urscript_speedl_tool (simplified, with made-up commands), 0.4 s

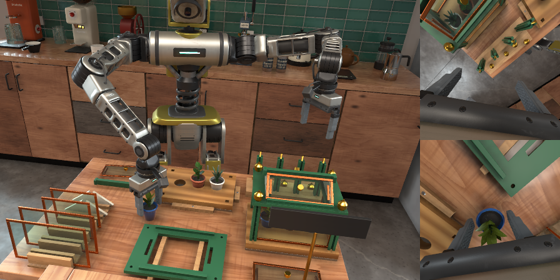R -158 687 869, 0 100 0, -61 0 -79, 66. L 361 455 1003, 0 100 0, -44 0 90, 110. Base. Camera 735, 2 46 89, 100 -5 0

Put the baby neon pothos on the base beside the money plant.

right: speedl(in_tool([0.000, -0.001, 0.002, 0.00, 0.00, 0.00]), a=5)
right: rq_move(108)
left: speedl(in_tool([0.000, 0.000, 0.000, 0.00, 0.00, 0.00]), a=5)
left: rq_move(0)
set_base([0.000, 0.000, 0.000])
